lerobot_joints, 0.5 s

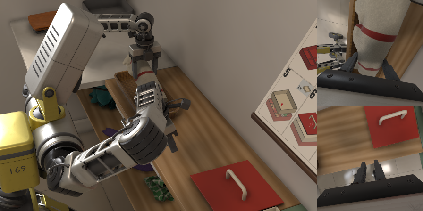R joints 145 37 -119 124 -70 71 -103, 378 -124 130, 34 0 -94, 0 -100 0, 24. L joints 129 57 -119 90 -70 95 -59, 455 339 112, 0 0 -100, 100 3 0, 68. Torso joints 231. Base. Camera -79 -1199 1045, 30 78 -55, 94 -35 1
{"right_j1.pos": 145.1, "right_j2.pos": 36.8, "right_j3.pos": -118.7, "right_j4.pos": 124.3, "right_j5.pos": -69.6, "right_j6.pos": 70.5, "right_j7.pos": -103.4, "right_grip.pos": 21, "left_j1.pos": 128.8, "left_j2.pos": 56.7, "left_j3.pos": -118.5, "left_j4.pos": 90.1, "left_j5.pos": -70.0, "left_j6.pos": 94.9, "left_j7.pos": -59.1, "left_grip.pos": 62, "t1.pos": 231.4, "forward.pos": 0.0, "left.pos": 0.0, "turn_left.pos": 0.0}

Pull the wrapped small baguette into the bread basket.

{"right_j1.pos": 145.0, "right_j2.pos": 36.7, "right_j3.pos": -118.7, "right_j4.pos": 124.3, "right_j5.pos": -69.6, "right_j6.pos": 70.5, "right_j7.pos": -103.4, "right_grip.pos": 21, "left_j1.pos": 127.6, "left_j2.pos": 57.4, "left_j3.pos": -118.8, "left_j4.pos": 91.0, "left_j5.pos": -70.9, "left_j6.pos": 93.6, "left_j7.pos": -59.0, "left_grip.pos": 60, "t1.pos": 231.4, "forward.pos": -0.2, "left.pos": 0.0, "turn_left.pos": 0.0}
